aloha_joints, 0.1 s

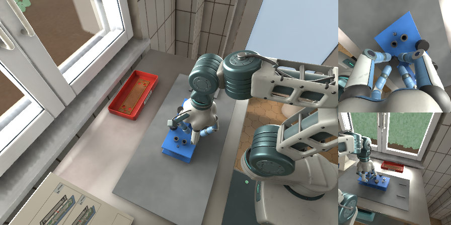R joints -17 14 -20 126 0 73 78, 448 60 1019, 0 0 -100, 26 -97 0, 33, tips 0 -26 156, 25 0 157, 0 26 156, -26 0 157. Torso joints 558. Base. Camera 380 379 1570, 27 -52 -81, -89 -45 -2
[-0.298, 0.250, -0.345, 2.206, -0.002, 1.280, 1.359, 0.21, 0.000, -0.026, 0.156, 0.025, 0.000, 0.157, 0.000, 0.026, 0.156, -0.026, 0.000, 0.157, 0.558, 0.000, 0.000, 0.000]

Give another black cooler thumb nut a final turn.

[-0.299, 0.250, -0.354, 2.157, -0.002, 1.339, 1.361, 0.22, 0.000, -0.027, 0.157, 0.028, 0.000, 0.157, 0.000, 0.028, 0.157, -0.028, 0.000, 0.157, 0.558, 0.000, 0.000, 0.000]
